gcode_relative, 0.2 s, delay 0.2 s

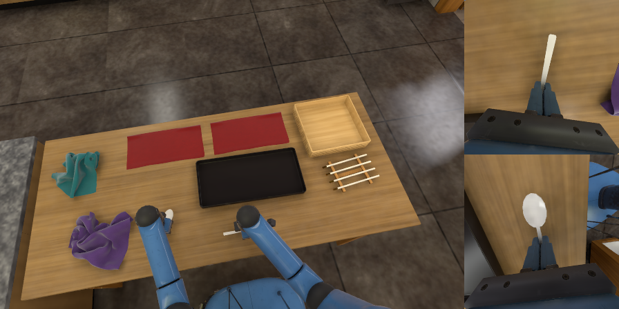R 425 -16 35, 0 0 -100, -100 2 0, 7. L 488 304 34, -1 0 -100, 32 95 -1, 7. Base. Camera 237 55 1121, 44 -7 -90, -19 -98 -2

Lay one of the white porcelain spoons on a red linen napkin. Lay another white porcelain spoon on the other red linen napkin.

T1 G91 G1 X-0.1 Y-20.4 Z9.2 A0.0 B0.0 C0.0 S4.4
T2 G91 G1 X-4.8 Y-13.3 Z9.3 A0.0 B-0.2 C-6.2 S4.1
